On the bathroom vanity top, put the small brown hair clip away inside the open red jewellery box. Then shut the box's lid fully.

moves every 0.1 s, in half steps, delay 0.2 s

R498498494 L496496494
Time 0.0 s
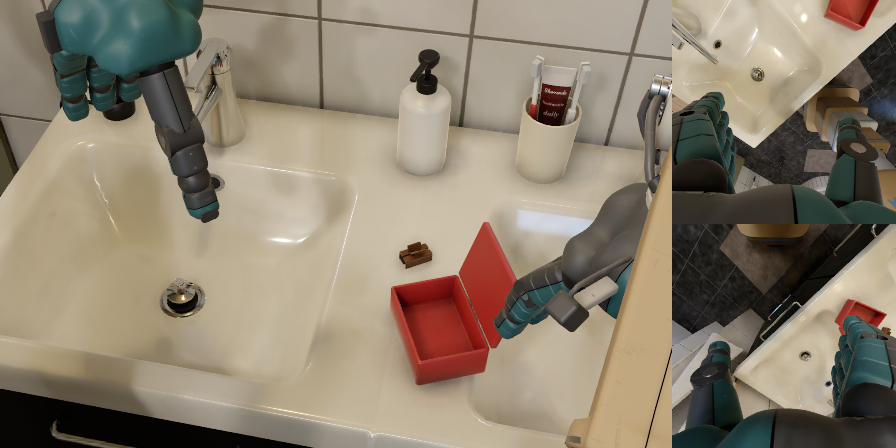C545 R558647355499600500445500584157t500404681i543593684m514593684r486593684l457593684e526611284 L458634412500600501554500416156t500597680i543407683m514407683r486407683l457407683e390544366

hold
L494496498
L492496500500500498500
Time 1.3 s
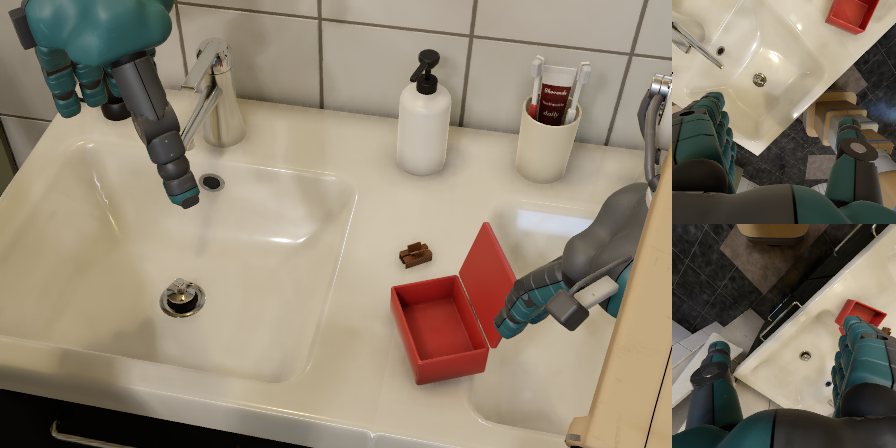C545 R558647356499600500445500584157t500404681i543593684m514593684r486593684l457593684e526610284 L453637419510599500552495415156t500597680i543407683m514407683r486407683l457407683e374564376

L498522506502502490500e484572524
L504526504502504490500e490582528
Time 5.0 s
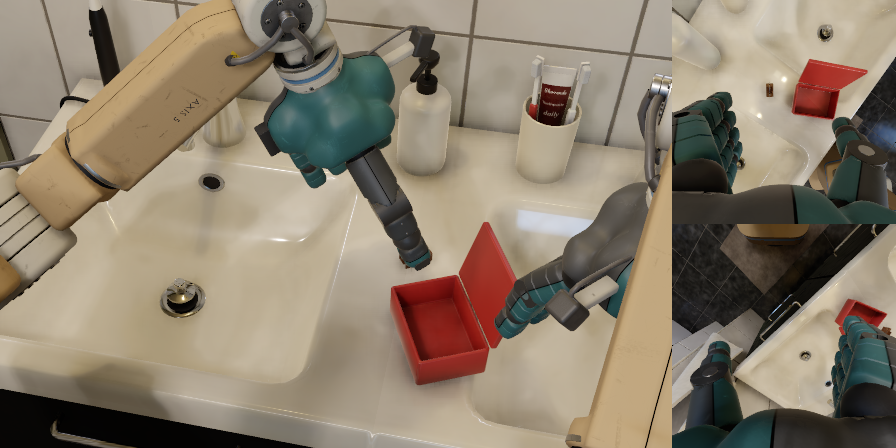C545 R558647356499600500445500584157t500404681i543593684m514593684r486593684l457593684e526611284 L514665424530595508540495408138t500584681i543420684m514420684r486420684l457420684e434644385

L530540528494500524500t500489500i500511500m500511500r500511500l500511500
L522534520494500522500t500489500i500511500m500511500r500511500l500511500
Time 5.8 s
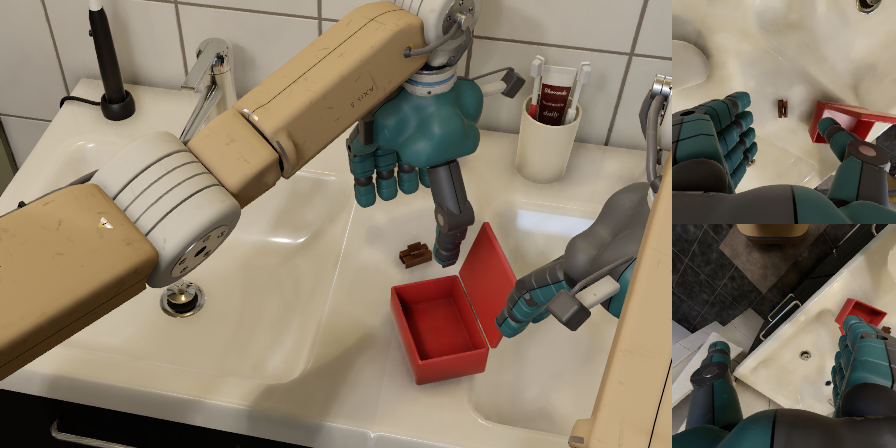C545 R558647356499600500445500584157t500404681i543593684m514593684r486593684l457593684e526611284 L524682435501600497539496408090t500562681i543446684m514446684r486446684l457446684e463626379

Lt500494499i500503499m500503499r500503499l500503499
Lt500498500i500502500m500502500r500502500l500502500
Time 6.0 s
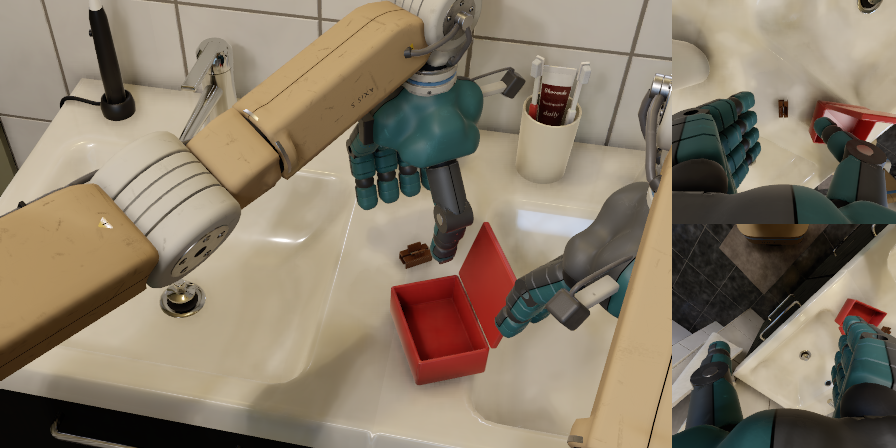C545 R558647356499600500445500584157t500404681i543593684m514593684r486593684l457593684e526611284 L524682435502600497539497408081t500557681i543449684m514449684r486449684l457449684e463627379

L496496492t500495500
L496498492t500494500i500503500m500503500r500503500l500503500
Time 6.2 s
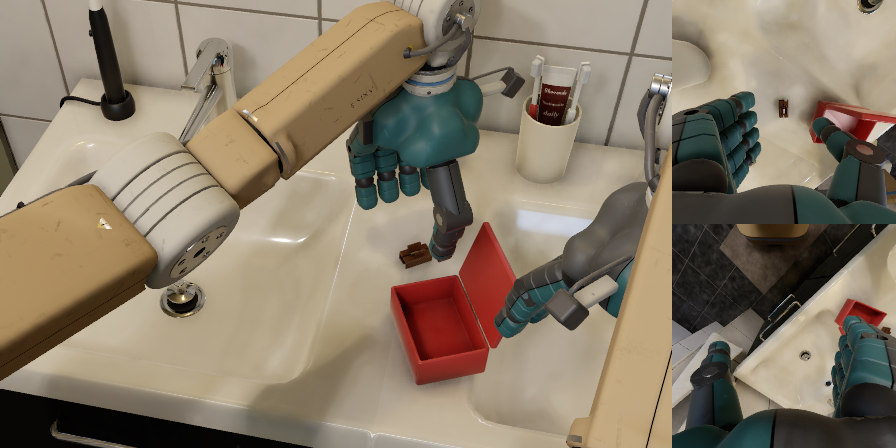C545 R558647356499600500445500584157t500404681i543593684m514593684r486593684l457593684e526611284 L524682435502600497539497408078t500555680i543451683m514451683r486451683l457451683e463627378

L496506492t500497500
L496516492t500493500i500508500m500508500r500508500l500508500
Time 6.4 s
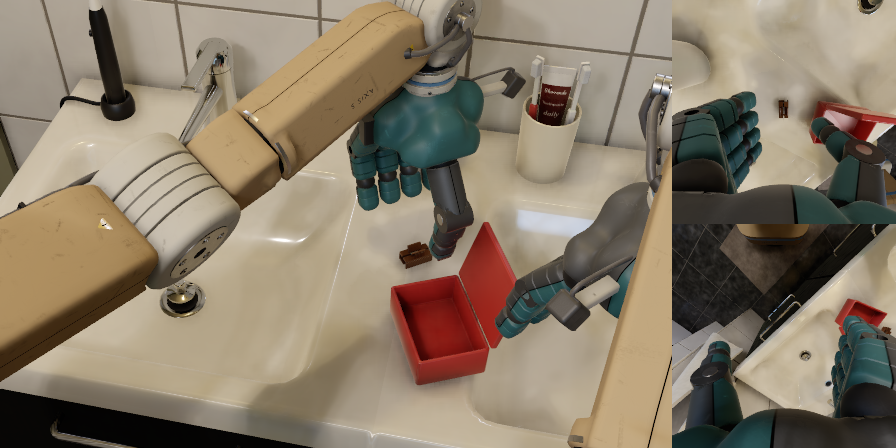C545 R558647356499600500445500584157t500404681i543593684m514593684r486593684l457593684e526611284 L524682435502600497539497408077t500554680i543451684m514451684r486451684l457451684e463627378

L496524492500498500500t500489500i500512500m500512500r500512500l500512500
L496526492t500488500i500512500m500512500r500512500l500512500
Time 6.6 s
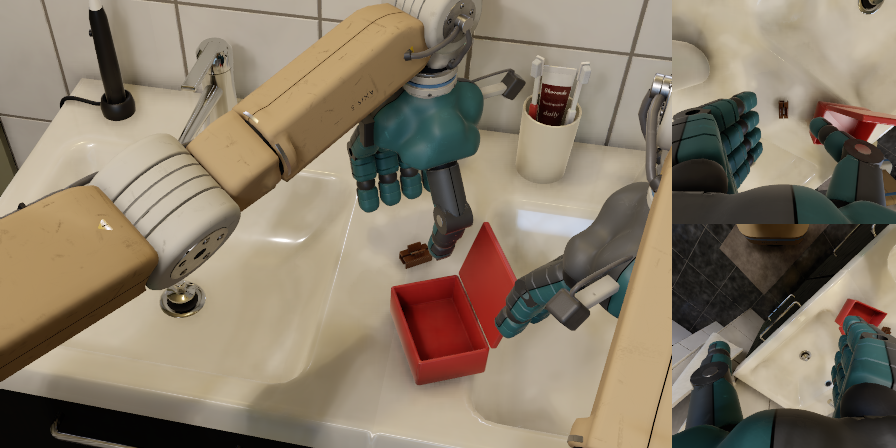C545 R558647356499600500445500584157t500404681i543593684m514593684r486593684l457593684e526611284 L524683435501600497539497408073t500552680i543453684m514453684r486453684l457453684e463627378

L496526492t500488500i500505500m500505500r500505500l500505500
L496524492t500495500i500505500m500505500r500505500l500505500
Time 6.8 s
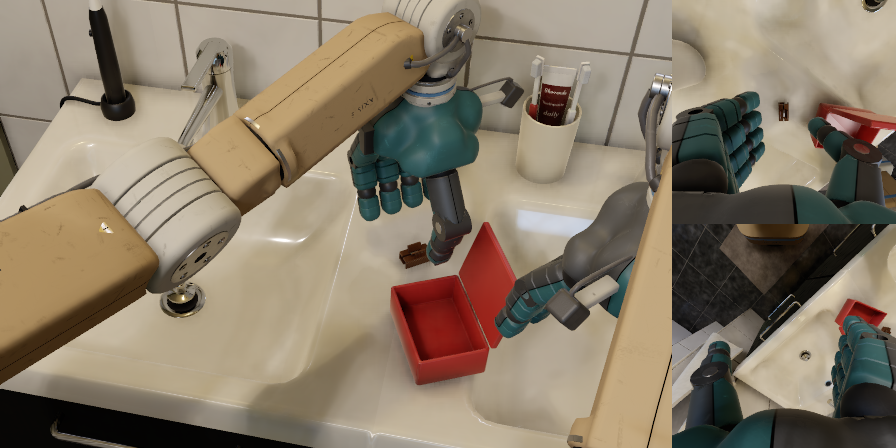C545 R558647356499600500445500584157t500404681i543593684m514593684r486593684l457593684e526611284 L524688435501600497540497408057t500545680i543462684m514462684r486462684l457462684e463628378

L494520492t500495500
L494518492i500502500m500502500r500502500l500502500
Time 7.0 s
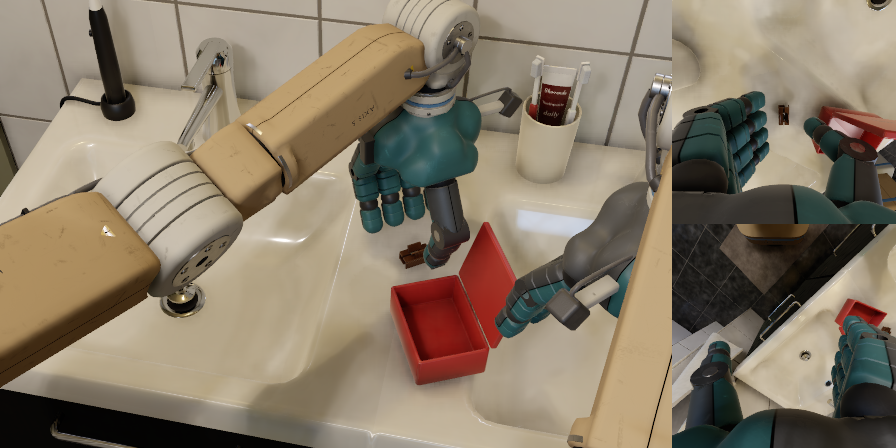C545 R558647356499600500445500584157t500404681i543593684m514593684r486593684l457593684e526611284 L524690435501600497540497408051t500541681i543464684m514464684r486464684l457464684e464628377

L492514490t500489497i500504499m500504499r500504499l500504499
L494510490t500497500i500501500m500501500r500501500l500501500
